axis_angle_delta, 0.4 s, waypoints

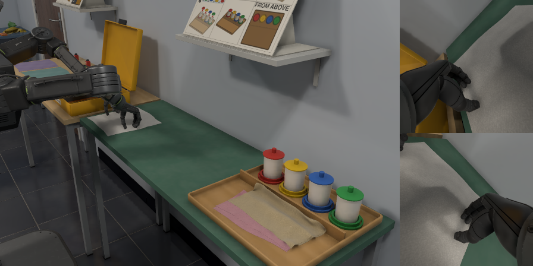R 542 -100 13, 1 0 -100, 100 0 1, 26, tips 12 11 105, 17 51 105, 4 48 105, -11 48 102, -24 49 92. L 549 90 13, 2 0 -100, -100 0 -2, 37, tips 13 -8 104, 18 -58 105, 3 -57 106, -11 -47 103, -24 -76 91. Base. Camera -99 -1487 645, 53 74 -41, 81 -59 0

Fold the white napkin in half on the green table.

right position: 0.1 0.0 -0.2; rotation: -0.28 -0.96 -0.01 0.2; gripper: 1.6; thumb: 0.1 0.3 0.0; index: 0.0 -0.9 0.0; middle: 0.0 -0.8 0.0; ring: 0.0 -0.9 0.0; little: 0.1 -0.9 0.0
left position: -0.1 0.0 -0.2; rotation: 0.25 0.96 -0.08 0.3; gripper: 0.0; thumb: 0.3 -3.1 -0.6; index: -0.1 1.5 -0.4; middle: 0.0 0.9 -0.3; ring: 0.0 -0.4 0.0; little: 0.0 0.3 0.1
base: 0.0 0.0 0.0
